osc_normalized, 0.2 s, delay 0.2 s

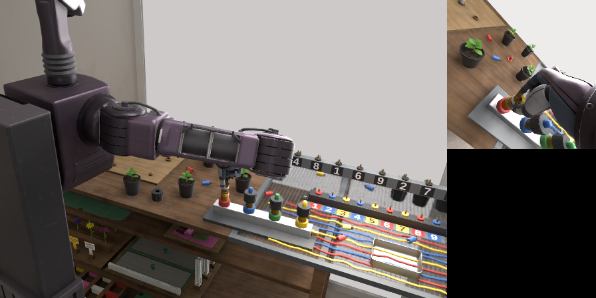R 430 -200 119, 0 0 -100, 96 27 0, 10, tips 13 22 105, 13 54 106, 6 36 59, -8 34 53, -18 33 48. Base. Camera -470 -746 773, 76 47 -45, 55 -84 5

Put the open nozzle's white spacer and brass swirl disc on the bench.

[-0.055, 0.208, -0.090, 0.001, 0.000, -0.188, 1.00, 0.000, 0.000, 0.000, 0.000, 0.000, 0.000, 0.000, 0.000, 0.000, 0.000, 0.000, 0.000, 0.000, 0.000, 0.000, 0.000, 0.000, 0.000]
